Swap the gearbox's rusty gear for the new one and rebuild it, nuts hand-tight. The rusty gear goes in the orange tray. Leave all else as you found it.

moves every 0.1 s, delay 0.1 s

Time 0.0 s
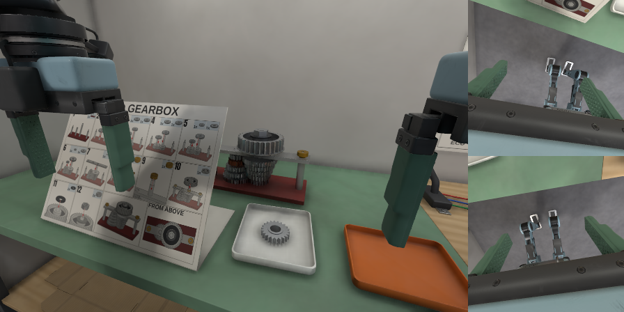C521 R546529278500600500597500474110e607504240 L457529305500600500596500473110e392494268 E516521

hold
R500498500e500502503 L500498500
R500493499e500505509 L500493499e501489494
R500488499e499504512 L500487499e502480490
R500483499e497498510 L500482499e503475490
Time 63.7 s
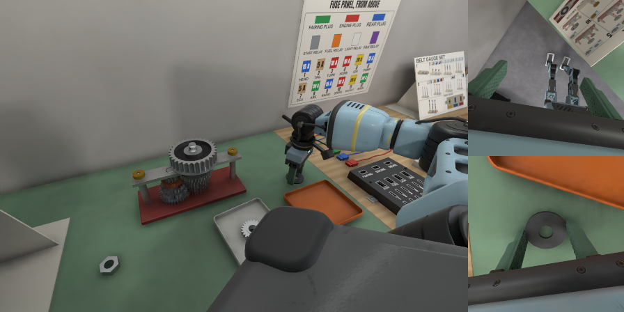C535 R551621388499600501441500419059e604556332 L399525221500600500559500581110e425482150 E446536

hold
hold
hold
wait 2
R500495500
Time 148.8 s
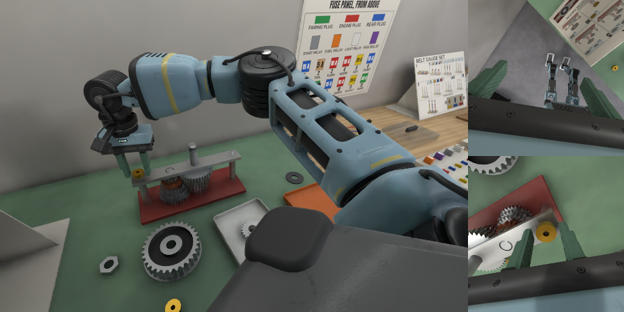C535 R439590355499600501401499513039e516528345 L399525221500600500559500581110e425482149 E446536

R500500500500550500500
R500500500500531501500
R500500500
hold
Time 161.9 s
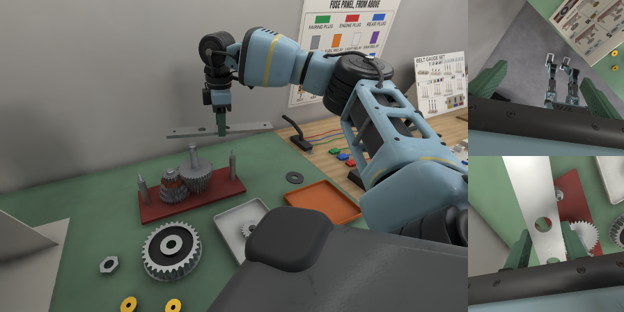C535 R495582393499600501512501401044e561535352 L399525221500600500559500581110e425482149 E446536

R526533524501509500500
R524536521500508500500
R521539519500507500500
R520541518500506499500
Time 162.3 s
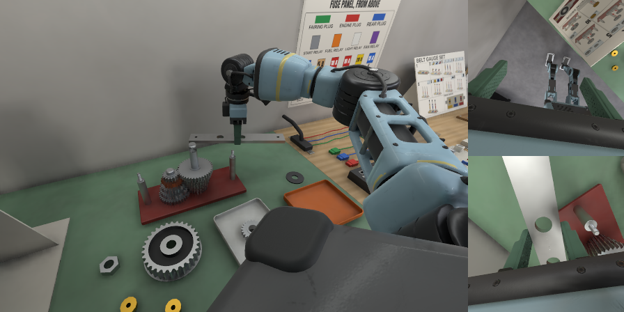C535 R505598403499600501499501400044e565541352 L399525221500600500559500581110e425482149 E446536

R519541517501506499500
R517542515501506500500
R514540512500504500500
R508529507500502500500
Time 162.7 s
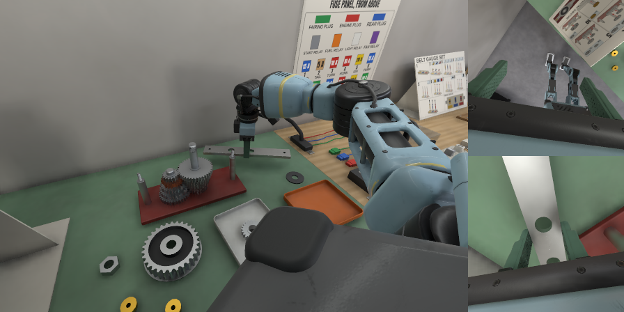C535 R513617410500600501491501400044e564547353 L399525221500600500559500581110e425482149 E446536

R501515502
R500505500
hold
hold
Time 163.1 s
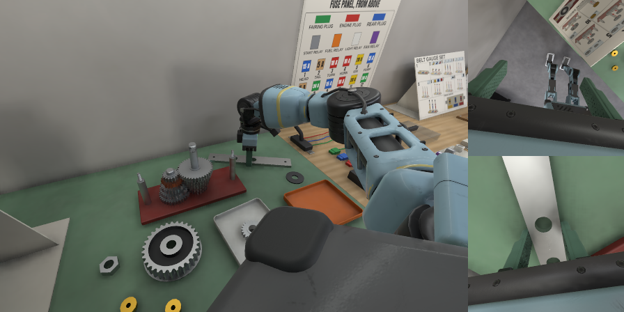C535 R513621411500600501490501401044e563548353 L399525221500600500559500581110e425482149 E446536

R500499500
R500500500500500500513
hold
hold
hold
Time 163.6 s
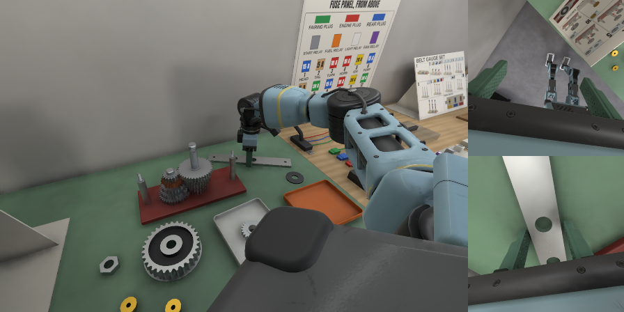C535 R513621411499600501490501401057e563548353 L399525221500600500559500581110e425482150 E446536

hold
hold
R500493500
R499484499500500500540e503491499
R495470495500499500540
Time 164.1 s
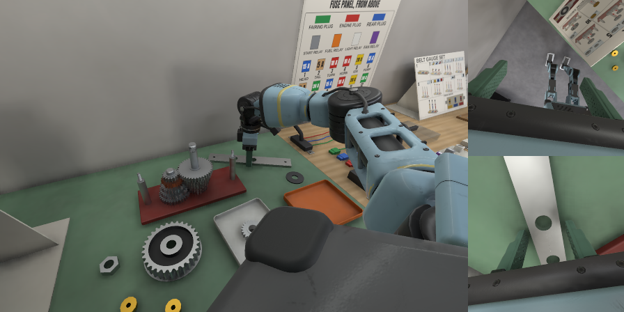C535 R513616410500600501490501400066e563547353 L399525221500600500559500581110e425482149 E446536

R491457491500497500540
R488452488500495500536
R485452486500495500500
R483455484500495500500
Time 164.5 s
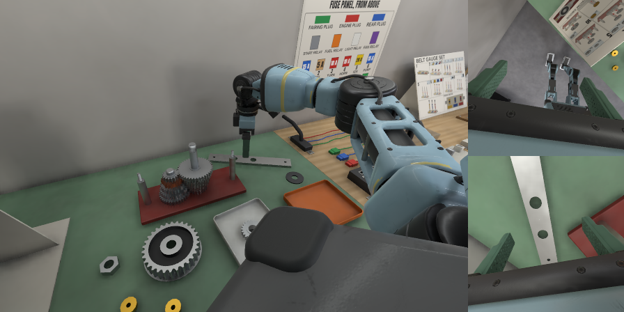C535 R508598406499600502496502400110e566541352 L399525221500600500559500581110e425482150 E446536

R480459481499494499500
R474467475499491499500
R467476470500488500500e489488502
R464481467500487500500e486488500
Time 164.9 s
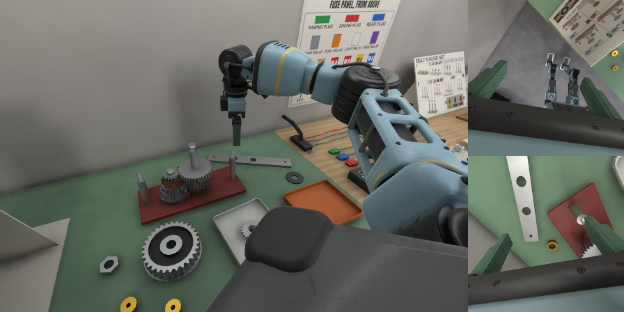C535 R495583393499600502512502401110e563537353 L399525222500600500559500581110e424483150 E446536

R463483466499487500500e482489501
R463484465499487500500e480491501
R462483464500486500500e478488500
R463487464500486500500
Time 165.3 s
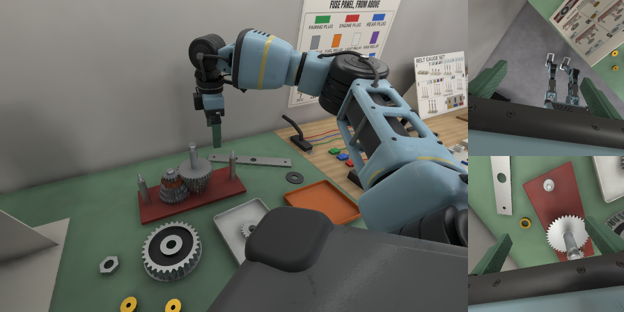C535 R481576379500600502530502405110e554531353 L399525221500600500559500581110e425482150 E446536

R466493468500488500500
R480498481500493500500
R493500494
hold
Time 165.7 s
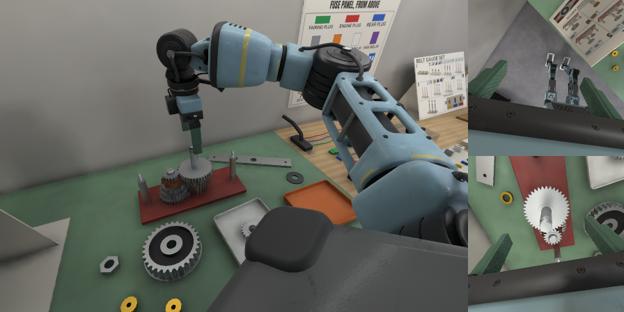C535 R472574370500600502541502409110e547529353 L399525221500600500559500581110e425482150 E446536

hold
hold
hold
R500513500
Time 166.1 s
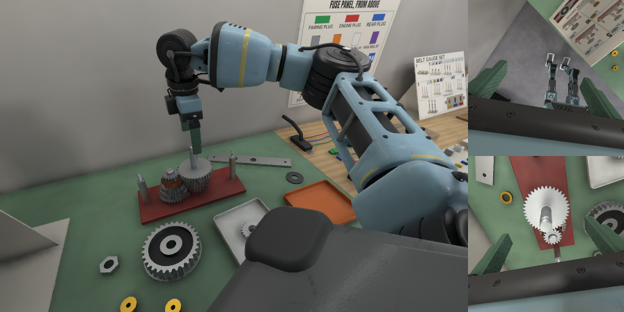C535 R472574370499600502541502409110e548529353 L399525221500600500559500581110e425482150 E446536

R501526500
R501531501
R500531501
R500531500
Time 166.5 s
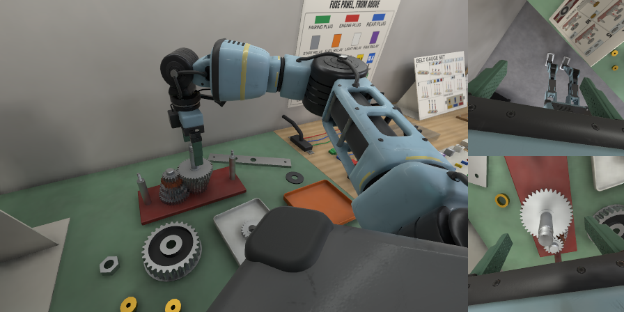C535 R472588370500600501541501409110e548534353 L399525221500600500559500581110e425482150 E446536

R500529500
R500523500e499506501
R501516500e501501500
R500507500500499500500e500501500
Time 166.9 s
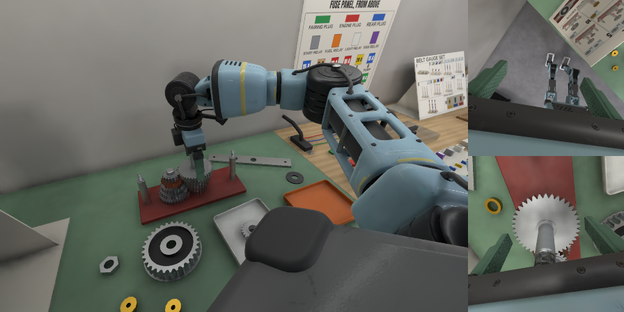C535 R472597370500600501541501409110e548537354 L399525221500600500559500581110e425482149 E446536

hold
hold
R500500500500500500460
R500500500500500500460
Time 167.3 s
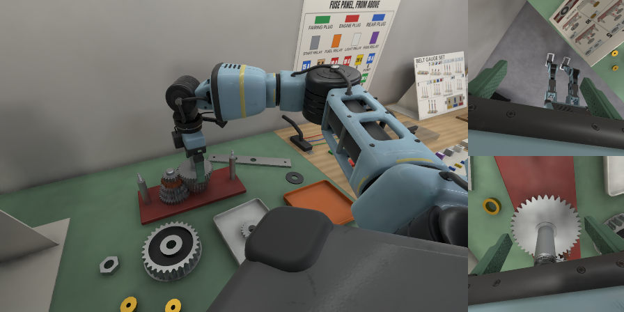C535 R472597370500600501541501409107e548537354 L399525221500600500559500581110e425482150 E446536

R500500500500500500460
R500500500500500500460
R500500500500500500490
R500500500500500500490
R500500500500500500490
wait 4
R500488500
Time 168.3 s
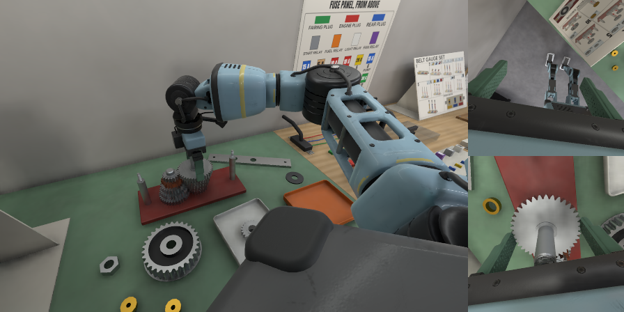C535 R472597370500600501541501409096e548537354 L399525221500600500559500581110e425482150 E446536

R500476500
R500468499
R500467499
R500466500
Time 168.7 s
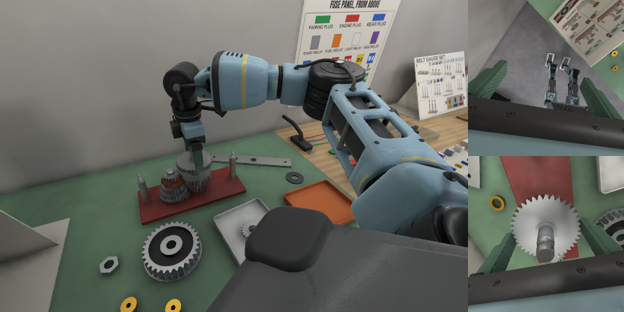C535 R472585370500600501541501409096e548534353 L399525221500600500559500581110e425482149 E446536

R500467500
R500469499
R502471499e500487497
R512476502500495500500
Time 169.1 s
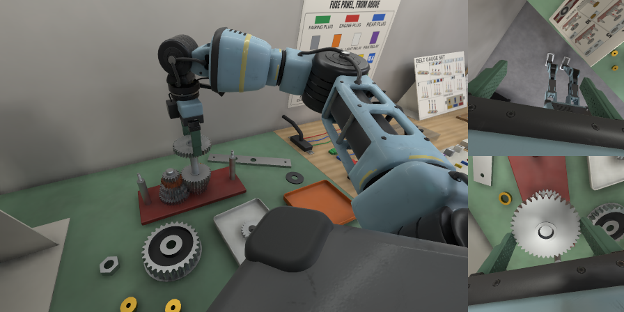C535 R473574370500600501541501409096e548529352 L399525221500600500559500581110e425482149 E446536

R524483505500490500500
R536493508500487500500
R544503509499484500500
R546509509499483500500
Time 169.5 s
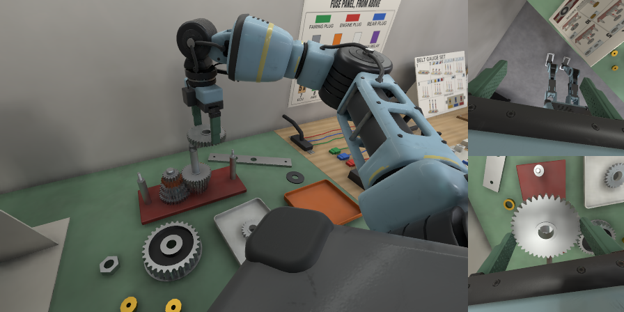C535 R487571373500600501558501419096e561531352 L399524221500600500559500581110e425482149 E446536

R544513509500484500500
R543516509500484499500
R543518509500483499500
R541521508500484500500
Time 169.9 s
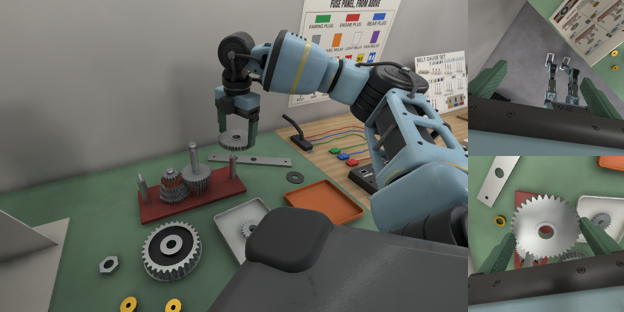C536 R509580378500600501579501439096e577539349 L399525221500600500559500581110e425482149 E446536

R537525507500485500500
R529531506500489500500
R521538504500493499500
R516544503500495499500
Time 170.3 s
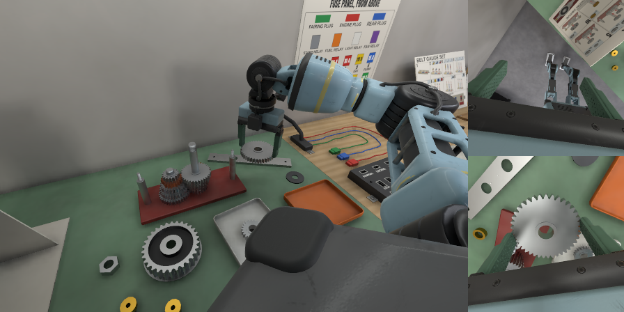C535 R519593381500600501587501451096e588545344 L399524221500600500559500581110e425482149 E446536

R514546503500495500500
R511545502500496500500
R508540501500497500500
R503527500
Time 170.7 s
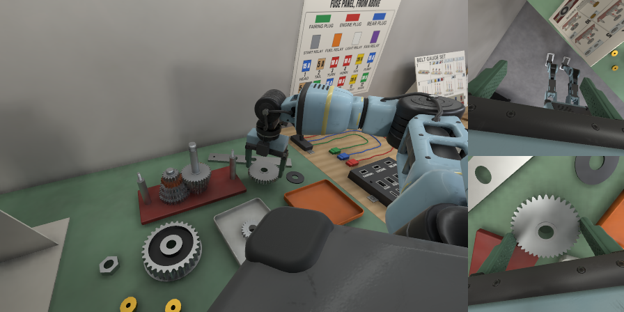C536 R525616382500600501590501457096e591548342 L399524221500600500559500581110e425482149 E446536

R501514500
R499504500
hold
hold
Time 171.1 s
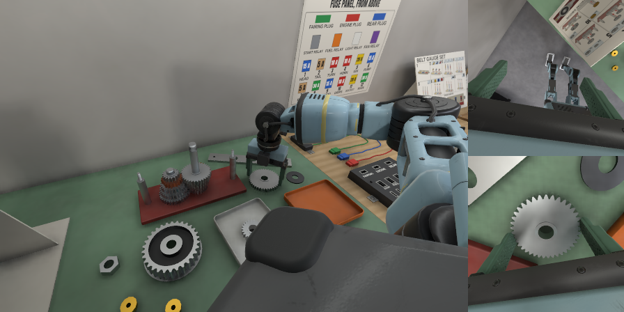C535 R524618382499600501590501457096e590548343 L399525221500600500559500581110e425482149 E446536

hold
R500501499500500500512
hold
hold
hold
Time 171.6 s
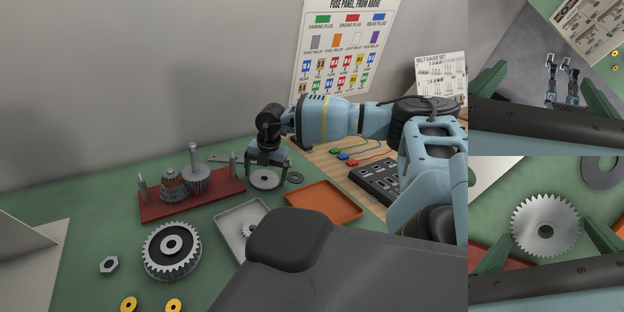C535 R524618382499600501590501457108e590548343 L399525221500600500559500581110e425482149 E446536

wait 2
R500494500
R499486500500500500460
R496470499500501500460
R493456498500502500460
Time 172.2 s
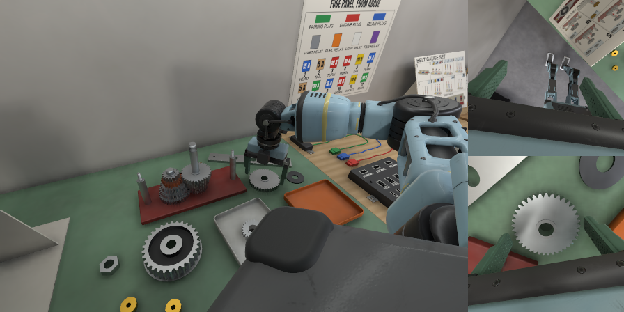C535 R524611382499600501590501456088e591548342 L399525221500600500559500581110e425482149 E446536

R490449497500503500470
R488450496499504500500
R481456495499505500500e485488509
R474463494500507499500e479484510 Le500498499
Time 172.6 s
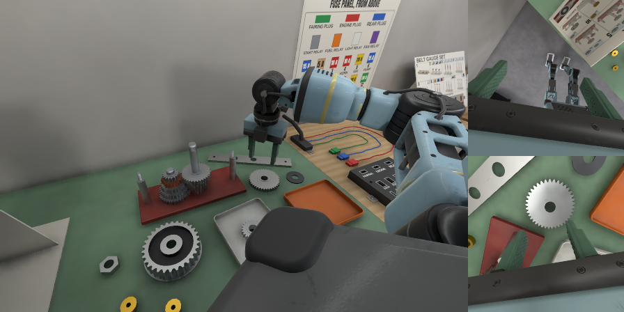C535 R519592381499600501588501452058e587545345 L399525221500600500559500581110e425482150 E446536

R464472491500511499500e471483513
R456480488500513500500e466485513
R452482487500514501500e464482511
R452483487500514500500
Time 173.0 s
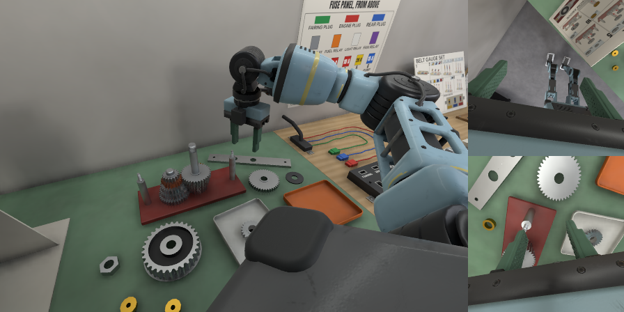C535 R500580375500600501576501436058e573537350 L399525221500600500559500581110e425482150 E446536

R452484488500514500500
R452487487500514500500
R451492487500514501500
R452499487500514501500
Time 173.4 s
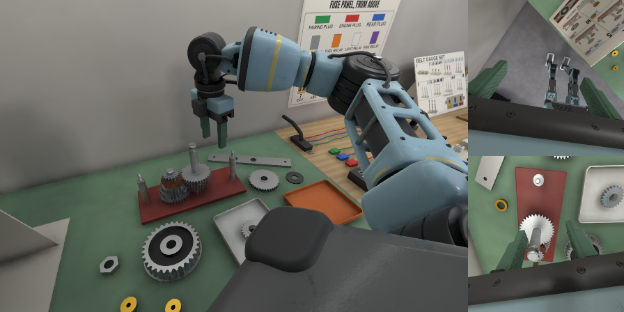C535 R481574370500600501563500422058e554531353 L399525221500600500559500581110e425482150 E446536

R457513489500513500500
R460525490500511500500
R464534491501510501500e469506499
R469535492501509501500e472508498
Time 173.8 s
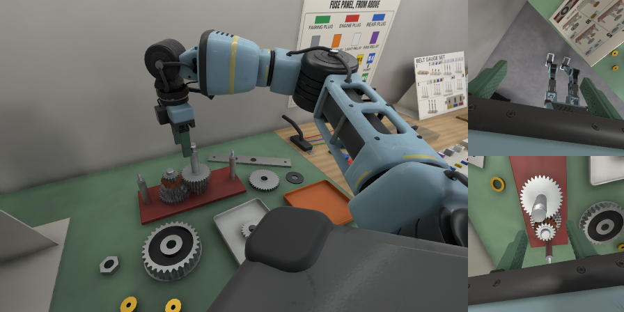C535 R463582365500600500547500412058e537531352 L399525221500600500559500581110e425482150 E446536

R482522495500505501500e483507499
R494508498e494503500
Re502499500
hold
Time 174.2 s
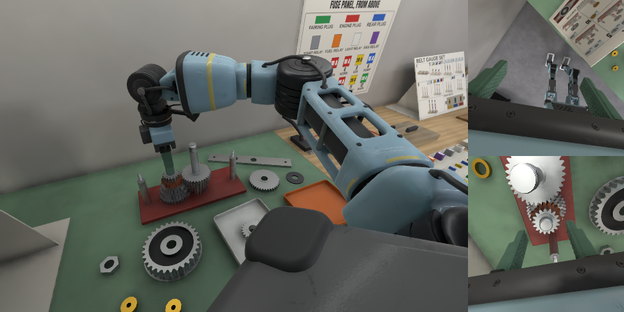C535 R456590363500600501541501409058e533533352 L399525221500600500559500581110e425482150 E446536

R500499501
R500501501
R500508500
R500516500500501500500
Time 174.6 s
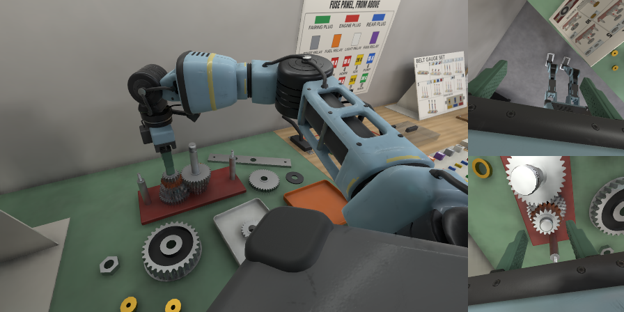C535 R456590363499600501541501409058e533533352 L399525221500600500559500581110e425482150 E446536

R501521500
R501520500
R500512500
hold
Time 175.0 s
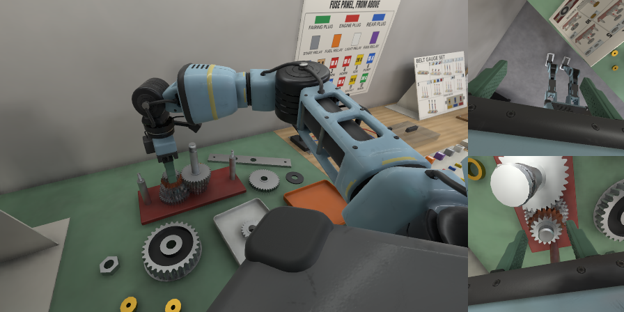C535 R456598363500600501541501409058e533537352 L399525221500600500559500581110e425482149 E446536

hold
R500500500500500500460
R500500500500500500460
R500500500500500500460
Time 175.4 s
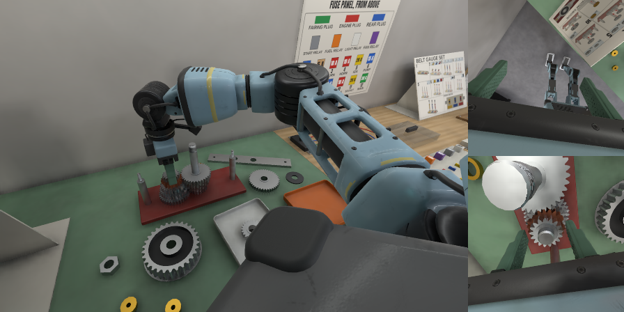C535 R456599363499600501541501409041e533537352 L399525221500600500559500581110e425482150 E446536

R500500500500500500490
R500500500500500500490
R500500500500500500490
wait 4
R500492500
R500484500
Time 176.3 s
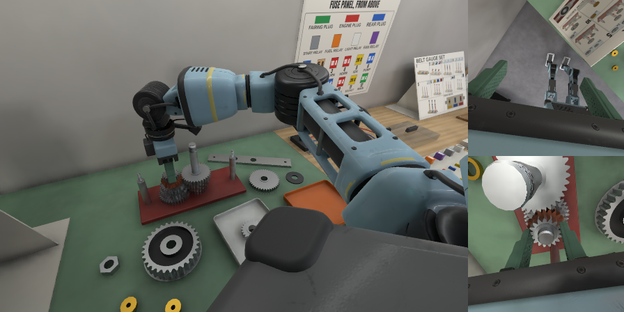C535 R456596363499600501541501409041e533536352 L399525221500600500559500581110e425482149 E446536

R500480500
R498480499
R488479492
R477480484
